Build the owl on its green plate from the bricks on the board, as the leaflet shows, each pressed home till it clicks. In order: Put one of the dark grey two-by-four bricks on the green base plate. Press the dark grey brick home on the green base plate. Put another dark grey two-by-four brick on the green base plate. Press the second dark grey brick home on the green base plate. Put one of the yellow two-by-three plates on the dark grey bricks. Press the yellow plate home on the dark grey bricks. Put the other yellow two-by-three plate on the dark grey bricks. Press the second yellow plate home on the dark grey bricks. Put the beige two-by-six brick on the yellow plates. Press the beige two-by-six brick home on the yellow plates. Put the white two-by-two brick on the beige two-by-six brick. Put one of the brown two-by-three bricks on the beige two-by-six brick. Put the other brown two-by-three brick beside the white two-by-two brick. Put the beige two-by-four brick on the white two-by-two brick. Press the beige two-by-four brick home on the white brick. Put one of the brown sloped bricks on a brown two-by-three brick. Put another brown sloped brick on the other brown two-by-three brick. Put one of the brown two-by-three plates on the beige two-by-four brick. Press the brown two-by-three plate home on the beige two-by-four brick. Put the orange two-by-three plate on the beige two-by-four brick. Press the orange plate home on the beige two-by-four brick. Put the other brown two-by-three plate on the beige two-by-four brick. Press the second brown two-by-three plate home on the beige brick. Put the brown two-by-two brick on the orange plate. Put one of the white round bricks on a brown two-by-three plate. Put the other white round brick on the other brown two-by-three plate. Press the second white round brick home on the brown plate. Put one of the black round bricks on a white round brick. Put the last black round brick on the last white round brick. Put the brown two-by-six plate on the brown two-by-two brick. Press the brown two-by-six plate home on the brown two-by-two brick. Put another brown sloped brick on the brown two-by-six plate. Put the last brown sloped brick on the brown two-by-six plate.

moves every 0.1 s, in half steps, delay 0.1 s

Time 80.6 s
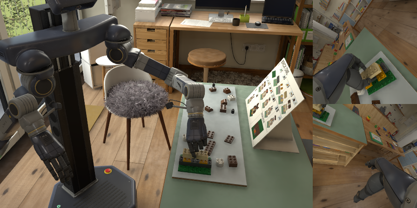C531 R420679438500600500577500436096t515488623i521606624m504606625r487607622l472604602e348683470 L540694475519598497517499598015t515475624i515434625m507455562r490458556l478458551e526663575

hold
hold
L499498502
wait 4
L501498503t502483496r500499499
hold
hold
hold
L500504500500498500500
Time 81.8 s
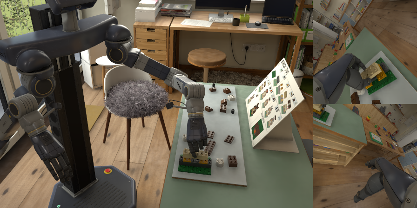C531 R420679438500600500577500436096t515488623i521606624m504606625r487607622l472604602e348683470 L541694475519598497517500598015t515475624i515434625m507455562r490457556l478458551e526663575

L503508499500496500500
L503508499
L500506500
L499506502
L499504502
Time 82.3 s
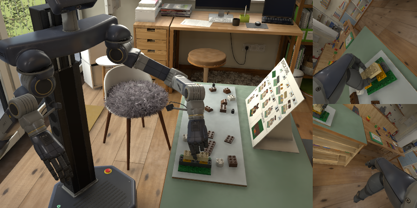C531 R420679438500600500577500436096t515488623i521606624m504606625r487607622l472604602e348683470 L541695474519598497516500599015t515475624i515434625m507455562r490457556l478458551e525664575

L501502503
hold
L501502503
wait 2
L499506502
L499510502
L501514503
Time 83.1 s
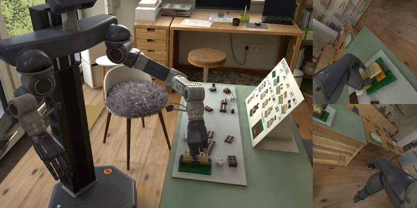C531 R420679438500600500577500436096t515488623i521606624m504606625r487607622l472604602e348683470 L541696474519598497516500599015t515475624i515434625m507455562r490457556l478458551e525665575

L501514503
L501512503
L501510503
L501508503
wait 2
Lt501491498i501508498
L499506502t499500500i500501500
Lt500502500i500499500
